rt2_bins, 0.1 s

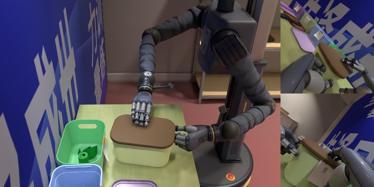R 411 408 93, 9 67 -74, 10 73 68, 96, tips 15 -10 123, 21 106 124, 4 107 124, -13 105 122, -28 103 103. L 317 440 85, 87 -49 -11, -49 -87 0, 0, tips 16 -34 124, 16 -55 125, 6 -44 68, -10 -41 60, -21 -40 55. Camera 453 1259 814, -2 -83 -56, -100 2 1

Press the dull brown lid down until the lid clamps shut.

0 128 128 126 128 128 128 18 128 128 128 128 128 128 128 127 128 128 128 128 128 128 128 128 128 128 128 128 128 255 128 128 128 128 129 127 128 128 128 128 128 127 128 128 128
